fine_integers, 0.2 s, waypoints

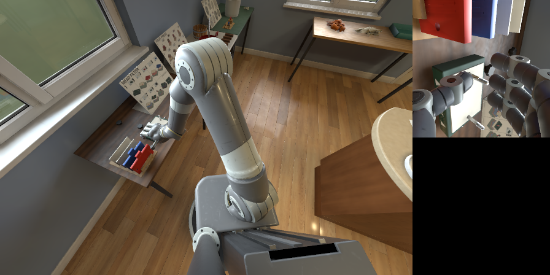R 481 449 884, 35 68 -65, 30 57 76, 20, tips 0 -23 176, 30 21 178, 0 21 178, -30 21 178. Base. Camera 7 150 1605, 51 -5 -86, -9 -100 0
48124,44949,88353,6331,26038,12085,2036,0,-2304,17566,3034,2051,17826,0,2063,17800,-3034,2056,17767,0,0,0

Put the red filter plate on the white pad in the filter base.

45523,46399,89936,6567,27375,9970,1994,0,-2308,17561,3034,2030,17756,0,2014,17797,-3034,2056,17755,-16,1,1
